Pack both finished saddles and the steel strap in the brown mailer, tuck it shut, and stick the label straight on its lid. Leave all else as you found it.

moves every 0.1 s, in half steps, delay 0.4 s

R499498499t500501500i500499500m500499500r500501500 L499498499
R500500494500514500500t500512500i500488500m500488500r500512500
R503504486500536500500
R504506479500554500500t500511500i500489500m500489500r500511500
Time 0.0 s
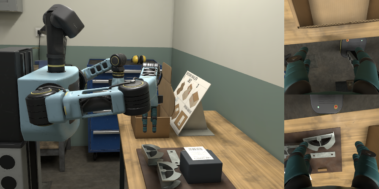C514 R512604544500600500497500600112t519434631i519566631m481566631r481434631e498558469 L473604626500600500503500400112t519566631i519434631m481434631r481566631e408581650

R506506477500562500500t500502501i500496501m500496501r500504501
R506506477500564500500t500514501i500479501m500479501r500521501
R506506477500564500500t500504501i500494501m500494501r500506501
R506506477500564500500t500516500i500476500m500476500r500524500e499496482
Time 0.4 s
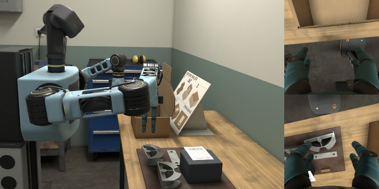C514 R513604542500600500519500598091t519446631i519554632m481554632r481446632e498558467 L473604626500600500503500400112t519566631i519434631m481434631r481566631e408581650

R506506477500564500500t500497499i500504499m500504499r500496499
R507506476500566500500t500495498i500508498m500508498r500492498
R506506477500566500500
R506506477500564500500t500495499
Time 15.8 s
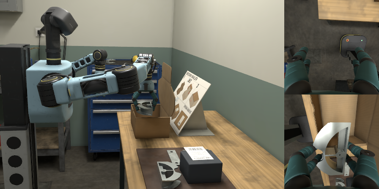C514 R505599600500600500600500507055t519467630i519538631m481538631r481466631e486553529 L438604688500600499518500402112t519566631i519434631m481434631r481566631e368581703

B497514506
hold
hold
hold
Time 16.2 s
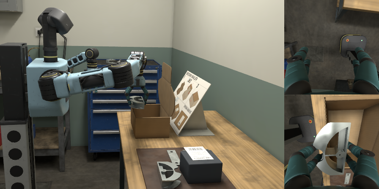C514 R495599622500600500599500512055t519467630i519538631m481538631r481466631e481553546 L424604707500600499523499403112t519566631i519434631m481434631r481566631e357581716

hold
hold
hold
hold
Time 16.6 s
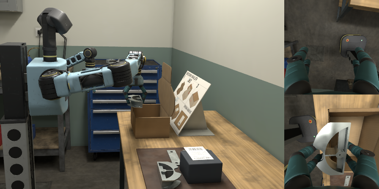C514 R495599623500600500599500513055t519467630i519538631m481538631r481466631e481553548 L424603707500600500523500403112t519566631i519434631m481434631r481566631e355581717

hold
E495500
E475500
E444500
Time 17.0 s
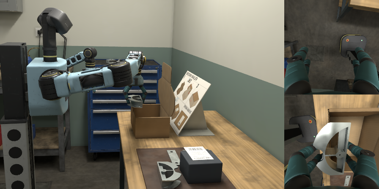C514 R495599623500600500599500513055t519467630i519538631m481538631r481466631e481553548 L423604708500600500524500403112t519566631i519434631m481434631r481566631e355581717

E410500
E383500
E368499
E368499
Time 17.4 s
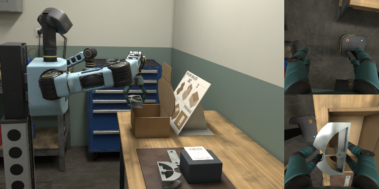C514 R495599623500600500599500513055t519467630i519538631m481538631r481466631e481553548 L424604708500600500523500403112t519566631i519434631m481434631r481566631e355581717

E384499
E414500
E450500
hold
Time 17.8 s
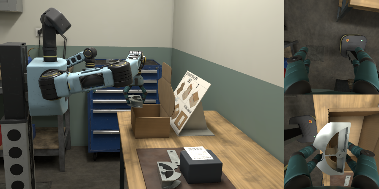C514 R495599623500600500599500513055t519467630i519538631m481538631r481466631e481553548 L424604708500600500523500403112t519566631i519434631m481434631r481566631e355581717

hold
hold
hold
hold
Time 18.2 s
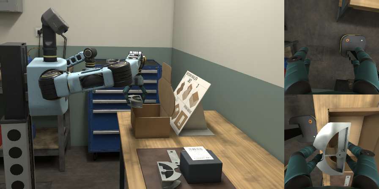C514 R495599623500600500599500513055t519467630i519538631m481538631r481466631e481553548 L424604708500600500523500403112t519566631i519434631m481434631r481566631e355581717

hold
R537498491
R575500486
R598514482
R592532484
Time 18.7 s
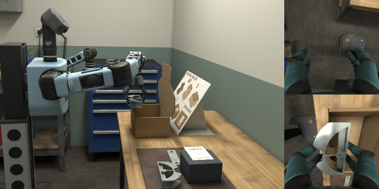C514 R495599623500600500599500513055t519467630i519538631m481538631r481466631e481553548 L424604708500600500523500403112t519566631i519434631m481434631r481566631e355581717

R565554487
R535574491
R512588495e504538498
R502592496e502538494
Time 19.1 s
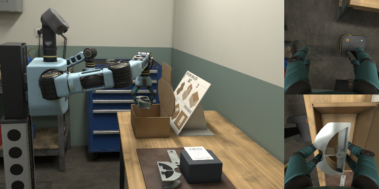C514 R511603621499600500599501513055t519467630i519539631m481538631r481466631e481556551 L424604708500600500523500403112t519566631i519434631m481434631r481566631e355581717

R500590498e502536500
R498584498
R498570498
R496552498
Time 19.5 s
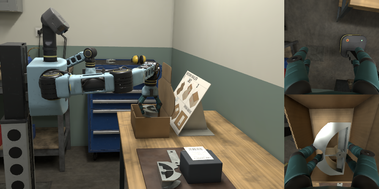C514 R514618621500600500599501513055t519467630i519538631m481538631r481466631e482562551 L424604708500600500523500403112t519566631i519434631m481434631r481566631e355581717

R496530498
hold
hold
hold
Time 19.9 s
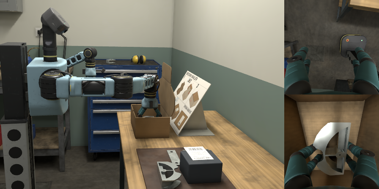C514 R514630621500600500599500513055t519467630i519538631m481538631r481466631e482568551 L424604708500600500523500403112t519566631i519434631m481434631r481566631e355581717

R498498498t500507500i499484497m499483497r499512499
Rt500502500i500494500m500494500r500504500
Rt500499500i500501500m500501500r500499500
Rt500497500i500503500m500503500r500497500
Rt500495500i500505500m500505500r500495500
Rt500483500i500515500m500515500r500484500
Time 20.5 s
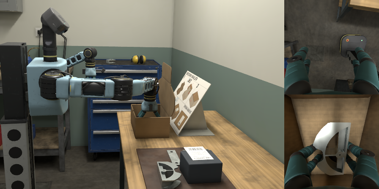C514 R514631621500600500599500513057t518466631i519539631m481539631r481465631e482569551 L424604708500600500523500403112t519566631i519434631m481434631r481566631e355581717

Rt500481500i500513500r500482500
R500498498t500487500i500506499m500507499r500484499
Rt500497500i500500499m500500499r500495500
Rt500502500r500501500
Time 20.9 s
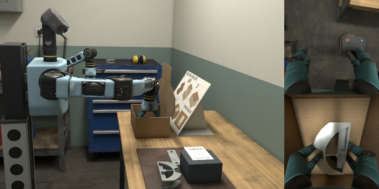C514 R514631621500600500599500513069t518460631i519545632m481544632r481459631e482569551 L423604708500600500523500403112t519566631i519434631m481434631r481566631e355581717

hold
Rr500503500
R498492498t500501500
R498456498
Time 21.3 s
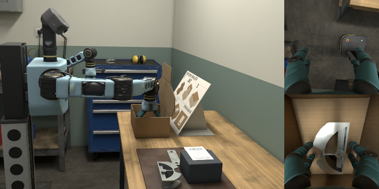C514 R514631621500600500599500513086t518448631i519551631m481551631r481447631e482569551 L424604708500600500523500403112t519566631i519434631m481434631r481566631e355581717

R498412496
R498382496e498442500
R497376492
R499390468
R499412438
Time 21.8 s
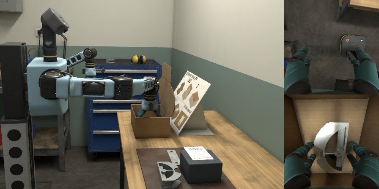C514 R514627621500600500599500513085t518449631i519551631m481550631r481449631e482566551 L424604708500600500523500403112t519566631i519434631m481434631r481566631e355581717

R502446404500500500500
R504474382
R505492370
R507500368500502502500e479504392
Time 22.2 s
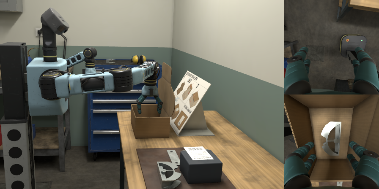C514 R514607618500600500599500513085t518449631i519551631m481550631r481449631e482557546 L423604708500600500524500403112t519566631i519434631m481434631r481566631e355581717

R507502368e473502397
R509502368
R509502368498502502500
R509504368
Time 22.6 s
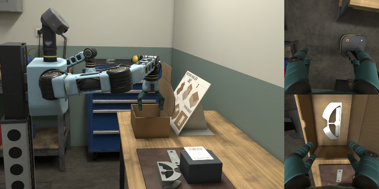C514 R515602595501600501599499513085t518449631i519551631m481550631r481449631e480557527 L424604708500600500523500403112t519566631i519434631m481434631r481566631e355581717

R509506368
R509508368
R509508368498502500500
R509508370
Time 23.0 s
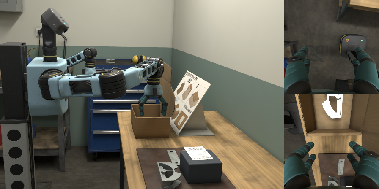C514 R517602576501600501599499512085t518449631i519551631m481550631r481449631e474558510 L423604708500600500524500403112t519566631i519434631m481434631r481566631e355581717

R509510370e448504445
R509510370
R509510370
R509508372500502500500
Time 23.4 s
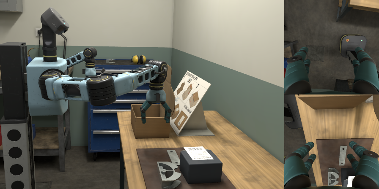C514 R520603553501600501599499511085t518449631i519551631m481550631r481449631e465561497 L424604708500600500524500403112t519566631i519434631m481434631r481566631e355581717

R509508372
R509508372
R509510372
R511510372
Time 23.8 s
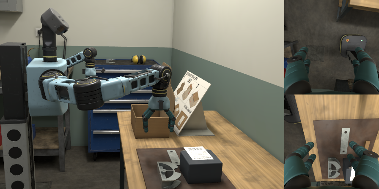C514 R522605531501600501599499511085t518449631i519551631m481550631r481449631e457562489 L424603708500600500524500403112t519566631i519434631m481434631r481566631e355582717

R511508372498502500500
R508508378
R505506416
R502502458
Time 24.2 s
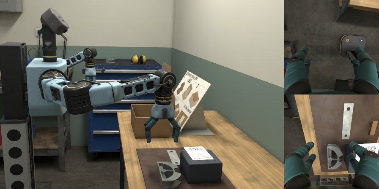C514 R524607508500600502599500510085t518449631i519551631m481550631r481449631e451564485 L424603707500600500523500403112t519566631i519434631m481434631r481566631e355582717

hold
hold
R498498502498500500500
R498500500t500495500i500505500m500506500r500495500
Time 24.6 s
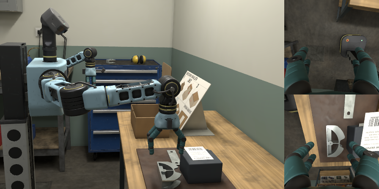C514 R526608489500600502600500509085t518449631i519551631m481550631r481449631e450564485 L424603707500600500523500403112t519566631i519434631m481434631r481566631e355582717

R494510496498494500500t500488500i500512500m500513500r500488500
R491522493496488500500i500512500m500512500
R491534493t500492500
R492538495498494500500
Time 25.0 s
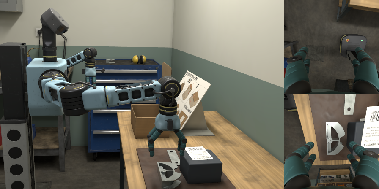C514 R526608489500600501600500509085t518449631i519551631m481550631r481449631e450564485 L424603707500600500523500403112t519566631i519434631m481434631r481566631e355582717

R496540498
R498540500
R500538500
R500534500
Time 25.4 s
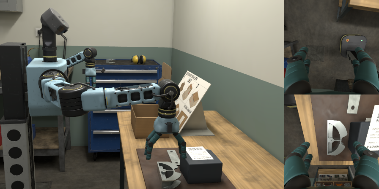C514 R525613488500600499599500515110t518437631i519563631m481563631r481438631e449565484 L424603707500600500523500403112t519566631i519434631m481434631r481566631e355582717

R500532500
R500530500
R500530500e504500500
R498530500e502500500
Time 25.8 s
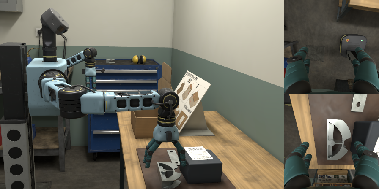C514 R525620488500600499599500515110t518437631i519563631m481563631r481437631e449567484 L424603707500600500523500403112t519566631i519434631m481434631r481566631e355582717

R498530500e502502500
R498528500e502504500
R498518500e502504500
R498508500e502500500
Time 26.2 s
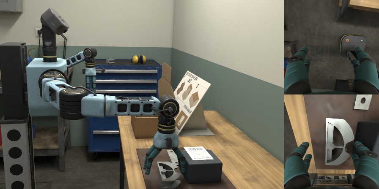C514 R525625488500600499599500515110t518437631i519563631m481563631r481437631e449567484 L424603707500600500524500403112t519566631i519434631m481434631r481566631e355581717

hold
hold
hold
hold
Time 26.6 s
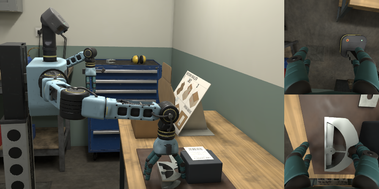C514 R525630488500600499599500515110t518437631i519563631m481563631r481437631e449568484 L424603707500600500523500403112t519566631i519434631m481434631r481566631e355581717

hold
R498498502
hold
hold
R498498502
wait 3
Rt500512500i500488500m500488500r500513500
hold
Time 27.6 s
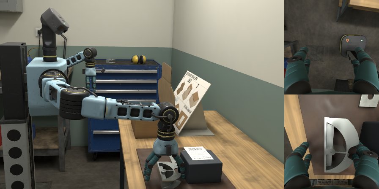C514 R525630488500600499599500515110t518437631i519563631m481563631r481437631e449568484 L424603707500600500523500403112t519566631i519434631m481434631r481566631e355581717

Rt500512500i500501500m500494500r500512500
Rt500511500i500506500m500506500r500512500
Rt500512500m500508500r500512500
Rt500512500r500512500
Rt500511500r500512500
Rt500512500r500512500
